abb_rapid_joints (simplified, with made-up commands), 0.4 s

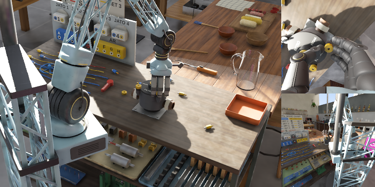R joints -26 23 -12 123 7 35 128, 567 144 973, 0 -1 -100, -48 -88 1, 23, tips 0 -22 175, 30 19 177, 0 24 178, -30 20 177. Torso joints 518. Base. Camera -321 -1158 2010, 43 71 -56, 87 -50 4
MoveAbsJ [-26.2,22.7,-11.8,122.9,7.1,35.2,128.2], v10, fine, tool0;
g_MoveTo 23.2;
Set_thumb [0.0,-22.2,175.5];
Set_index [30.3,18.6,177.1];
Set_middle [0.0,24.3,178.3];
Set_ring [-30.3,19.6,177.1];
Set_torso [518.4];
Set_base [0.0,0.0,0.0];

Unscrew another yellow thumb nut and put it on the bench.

MoveAbsJ [-17.0,22.1,-1.0,123.2,0.6,34.8,97.1], v150, fine, tool0;
g_MoveTo 7.1;
Set_thumb [0.0,-5.1,168.5];
Set_index [30.3,10.5,174.9];
Set_middle [0.0,9.7,174.3];
Set_ring [-30.3,11.5,174.9];
